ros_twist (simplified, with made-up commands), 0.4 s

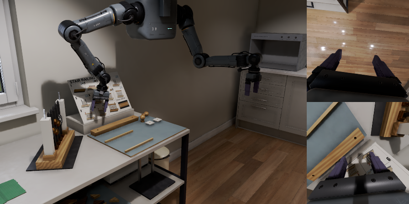R -88 -383 162, -12 -15 -98, -37 -91 19, 68. L 550 331 276, 0 0 -100, 0 100 0, 94. Camera 1301 -1176 698, -71 64 -30, 67 74 0

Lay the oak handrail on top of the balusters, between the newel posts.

right_twist: {linear: {x: 0.008, y: 0.081, z: 0.003}, angular: {x: 0.03, y: -0.18, z: -0.70}}
right_gripper: {position: 0.068}
left_twist: {linear: {x: 0.000, y: 0.000, z: 0.000}, angular: {x: 0.00, y: 0.00, z: 0.00}}
left_gripper: {position: 0.094}
